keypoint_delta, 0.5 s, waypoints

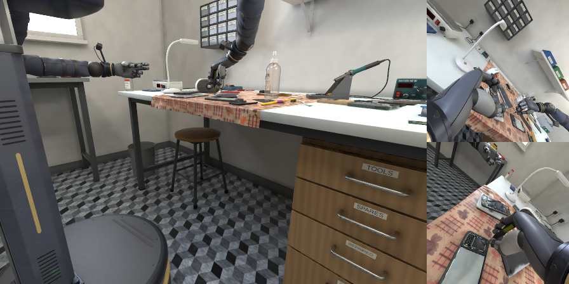R 12 40 997, -14 98 12, -70 -19 69, 7, tips 21 36 123, 24 63 125, 5 52 122, -10 43 56, -22 41 51. L -338 -49 1103, 95 0 -33, -33 0 -95, 35, tips 15 -22 124, 24 -72 125, 6 -72 125, -10 -40 66, -22 -39 59. Base. Camera 856, 0 29 96, 100 0 0

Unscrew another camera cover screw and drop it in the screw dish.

R498511499512503486490497510t495493501i500503500m501514503r500497509l501498508 L501501501501500505498500496t500500500i500500500m500500500r500500500l500500499 B500500500
